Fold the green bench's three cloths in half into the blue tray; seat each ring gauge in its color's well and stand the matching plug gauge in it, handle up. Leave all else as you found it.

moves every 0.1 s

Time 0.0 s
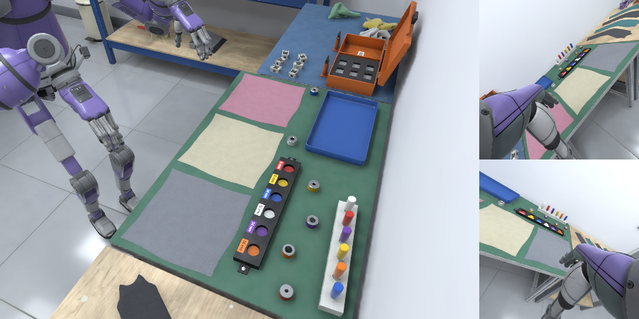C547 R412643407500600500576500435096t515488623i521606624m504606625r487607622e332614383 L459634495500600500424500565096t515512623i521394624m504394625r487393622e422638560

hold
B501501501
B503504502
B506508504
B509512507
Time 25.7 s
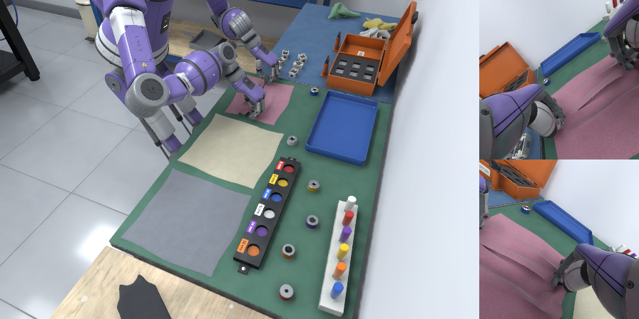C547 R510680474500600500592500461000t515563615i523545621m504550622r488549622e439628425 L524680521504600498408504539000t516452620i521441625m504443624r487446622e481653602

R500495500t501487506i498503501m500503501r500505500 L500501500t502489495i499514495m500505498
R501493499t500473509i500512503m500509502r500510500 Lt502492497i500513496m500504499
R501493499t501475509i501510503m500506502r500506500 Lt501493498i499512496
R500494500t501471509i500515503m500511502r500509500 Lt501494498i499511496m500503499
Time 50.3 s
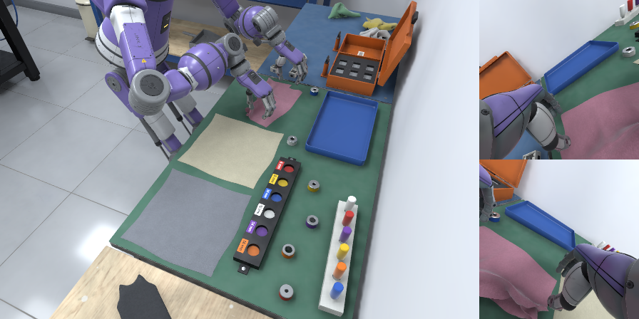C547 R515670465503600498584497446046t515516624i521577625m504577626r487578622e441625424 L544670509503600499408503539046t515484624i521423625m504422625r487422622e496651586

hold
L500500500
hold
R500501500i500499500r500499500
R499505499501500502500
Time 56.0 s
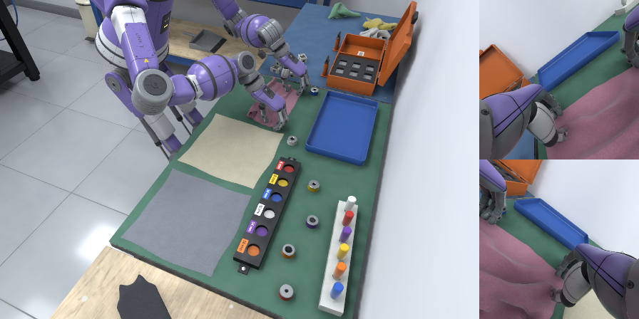C547 R525680461500600498592499461024t516530623i520568624m504570624r488569622e443625424 L547680506501600501408501539025t516469623i521429625m504429624r487431622e495652582

Rt500502500r500497500 L499503501500500500500t500499500m500502500r500503500
Rt500501500i500498500m500498500r500497500 Lm500502500r500504500
Rm500497500r500497500 Lt499502501
Rt500499501i500500501m500498500 Lt499503501i500503500
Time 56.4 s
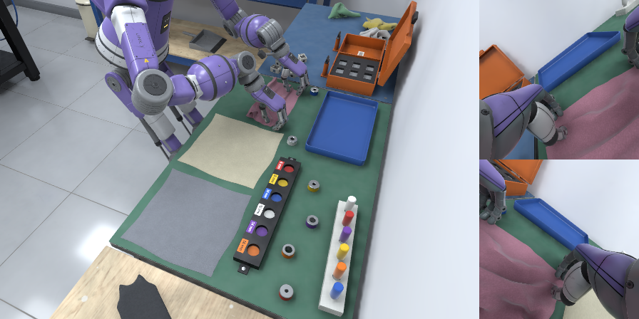C547 R525680461500600498592499461019t516532622i521566624m504568624r488565622e443625424 L547680506502600501408501539022t516468623i521430625m504432625r487435622e495652582

Rt500503500i500497500m500498500 Lt500498500i500506499m500502500
Rt500504500m500498500r500499500 Lt500495499i500507499m500503500r500501500
Rt500505499i500495499m500497500r500498500 Lt500494499i500508499
Rt500505499m500497500r500497500 Lt500495499i499508499m500502500r500502500
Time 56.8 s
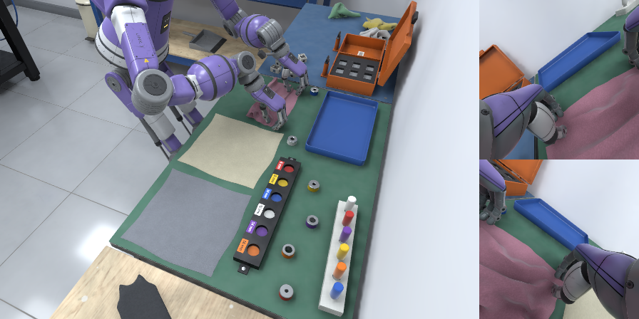C547 R525680461501600498592499461015t516535623i521564625m504566625r488563622e443625424 L547680506502600501408501539017t516465623i521432625m504434625r487436622e495652582

Ri500496499m500497500 Li499508499m500503500r500502500
Rt500504499i500497499r500498500 Lt500497499r500503500
Ri500497500m500498500r500498500 Li500507498m500503499
R500501500 Lt500497499r500502500
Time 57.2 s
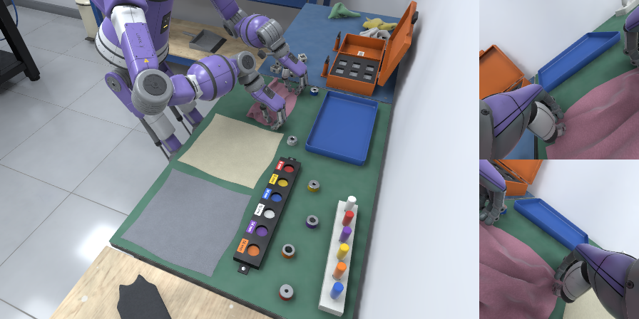C547 R525680461500600498592499461008t516538622i521560624m504563625r488560622e443625424 L547680506502600501408501539009t516461621i521437625m504437624r487440622e495652582

Ri500498500m500498499 Lt500498500
Rt500503500i500498500m500498500r500499500 L499502501m500501500r500501500
Rm500498500r500499500
Ri500498500m500498500r500498500 Li500504500r500501500
Rt499503499i500497499m500497499r500498500 Lt500499500m500501500r500501500
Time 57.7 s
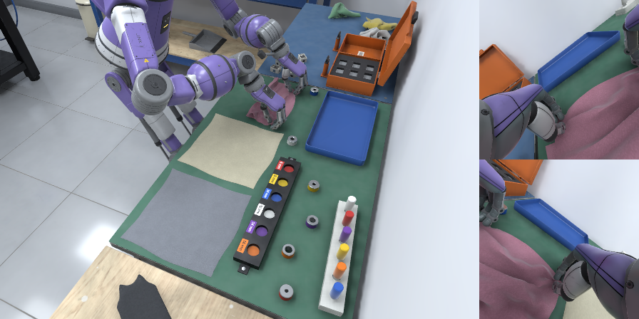C547 R525680461501600498592499461003t517541622i520558624m504560625r488558622e443625424 L547680506502600501408501539005t516459622i521440624m504439624r487441622e495652582

Rr500498500 Lr500502500
Lt500498500i500504499m500502500
Rr500499500 Li500505499r500502500
Rt500503500i500498500m500499500 Lm500502500
Lt500498499
Li500505499m500502500r500501500
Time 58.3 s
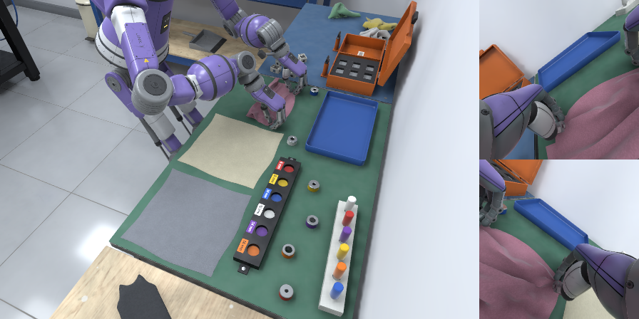C547 R525680461501600498592499461001t516542622i521557624m504559624r488556622e443625424 L547680506502600501408501539000t516456621i521442624m504442624r487444622e495652582

Rt500503499i500496499m500498500r500499500
Rt500504499m500497500r500498500 Lr500501500
Lt500499500r500501500
Ri500496499
Rr500499500 Li499504499
Ri500495499m500497499 Lm500501500r500501500
Rt500505498 Li500505498
R499501500 L499501501t500499500
R499500500r500499500 L499500501
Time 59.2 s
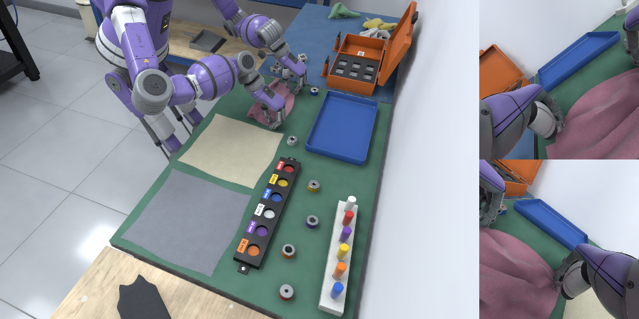C547 R525679461501600498592499461000t516542622i521556625m504556625r488553622e443625424 L547680506502600501408501539000t516455621i521444624m504444624r487446622e495652582

R499497500 L499497501
R500494500 L499494501
R500492500500500499500 L499491501499500499500
R500491500 L499491501
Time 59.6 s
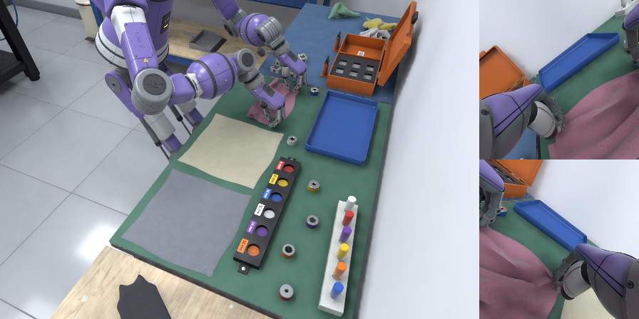C547 R525677461501600498592499461000t516542622i521556625m504556624r488552622e443624424 L547678506502600501408501539000t516456621i521445624m504444624r487446622e495652583

R500490499500500499500 L498491501t499506503i500498501m500500501r500503500
R500490499 L499491500499500500500t499504503i500500501m500502501r500506500
R500490500500500499500 L499490500t499502502i500501501m500503501r500502500
R500491500 L499490501t500497501i500503501m500504501
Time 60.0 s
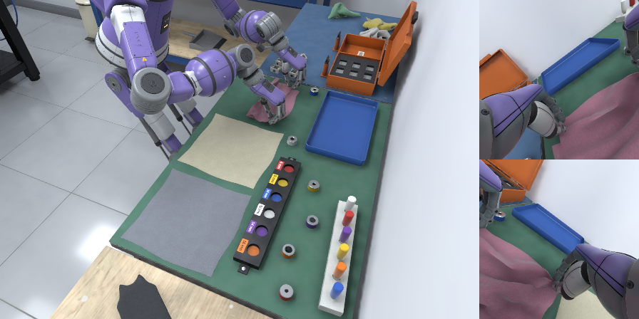C547 R525673461502600498592497461000t516542622i521556625m504556624r488552622e442623423 L546674507502600500408502539000t515460624i521444625m504445625r487450622e496651583

R500489500500500499500 L498489501499500499500i500504500m500504500
R499490500500500499500 L499491501t500499500m500501500
L499495501t500495498i499503499m500502499
R500499500 Lt501490496i499505498m500503499
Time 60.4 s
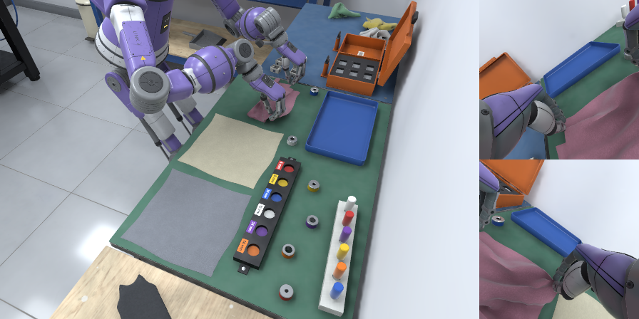C547 R525670461503600498592496461000t516542622i521556625m504556624r488552622e442622422 L546670507503600499408504539000t515458625i521447625m504448625r487449622e496651583

Lt501488496i499506498
R500500500 L500500500t501496499i500502499m500501500
Lt501498499m500499499
L499501500t501500500i500502500m500499500r500499500
L499502500t500507500i500496500m500493500r500493500
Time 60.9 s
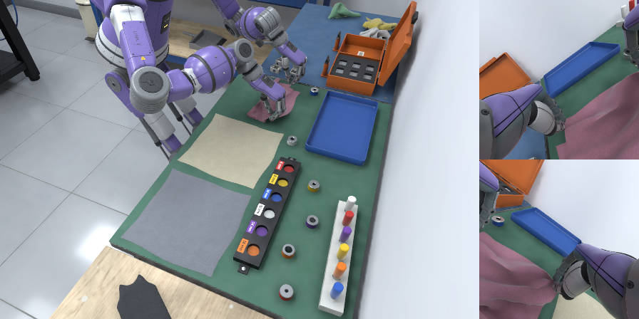C547 R525670461503600498592496461000t516542622i521556625m504556624r488552622e442622422 L546670507503600499408503539000t515457624i521446626m504448625r487449622e496651583

L499503499t500506501i500497500m500497501r500497500
L499503499t500507500i500495499m500494500r500493500
L498502499501500500500i500497500m500498500r500497500
L498502500t500506500i500495500m500494500r500494500
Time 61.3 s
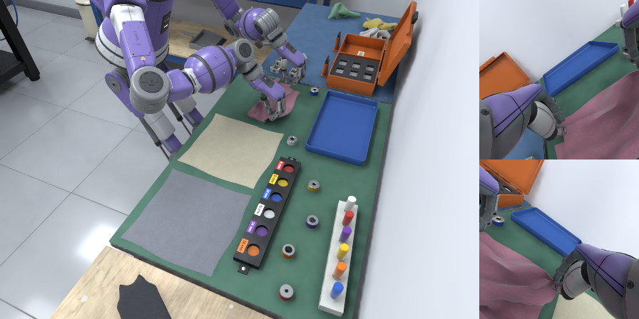C547 R525670461503600498592496461000t516542622i521556625m504556624r488552622e442622422 L545671507503600499408503539007t515464624i521442625m504442625r487442622e496651583

Lt500503500i500497500m500497500r500498500
L499502500t500505500i500495500m500494500r500494500
L499502500t500502500i500497500m500498500r500497500
L499502499t500505500i500495500m500495500r500494500
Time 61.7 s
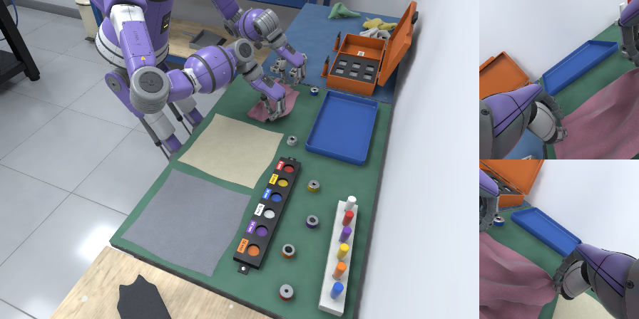C547 R525670461503600498592496461000t516542622i521556625m504556624r488552622e442622422 L545672507503600500408503539017t515469624i521437625m504437625r487436622e495651583

L499502499t500502500i500497500m500497500r500498500
L498502500501500501500t500506500i500495500m500494500r500495500
L498502500t501502500i500497500m500497500r500498500
L499502500t501506500i500495500m500495500r500495500
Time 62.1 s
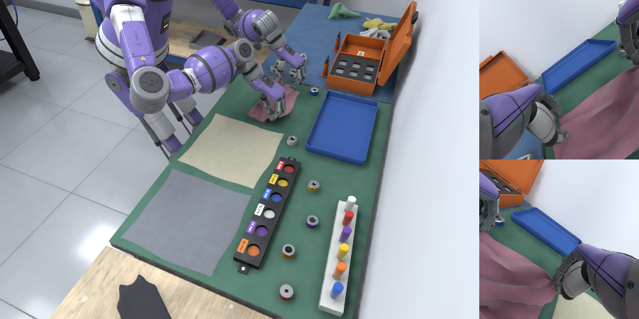C547 R525670461503600498592496461000t516542622i521556625m504556624r488552622e442622422 L544672507502600500408502539026t514473624i521433625m504432625r487432622e495652582

L499502499t500501500i500498500m500498500r500498500
L499502500t500506500i500495500m500495500r500494500
L499502500t500501500i500498500m500498500r500498500
L499502500t500507500i500495500m500495500r500494500
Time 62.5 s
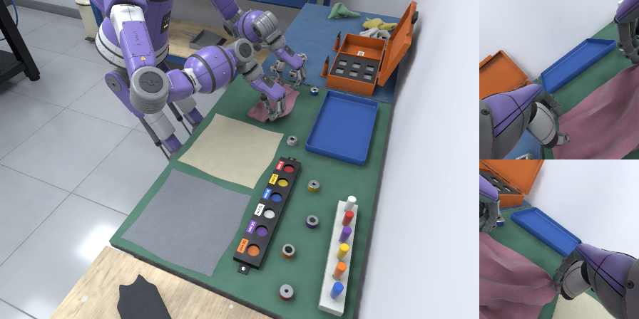C547 R525670461503600498592496461000t516542622i521556625m504556624r488552622e442622422 L544673507502600500408502539036t515478624i521427625m504427625r487427622e495652582

L499502499t500511500i500491500m500491500r500491500
L499505499i500491500m500491500r500491500
L499508500
L499509501
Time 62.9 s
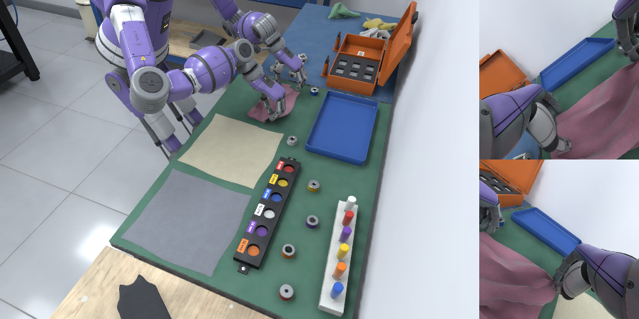C547 R525670461503600498592496461000t516542622i521556625m504556624r488552622e442622422 L543675506502600501408502539055t515488624i521418625m504418625r487418622e494652583

L500509500500501500500i500499500
L500507500
L500505500
L500504500
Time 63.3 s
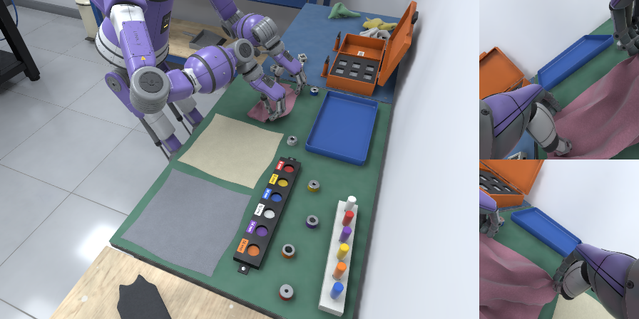C547 R525670461503600498592496461000t516542622i521556625m504556624r488552622e442622422 L543678506502600501408502540057t515489624i521417625m504418625r487417622e493653583

L500504500
L500504500
L500503500
L500503500
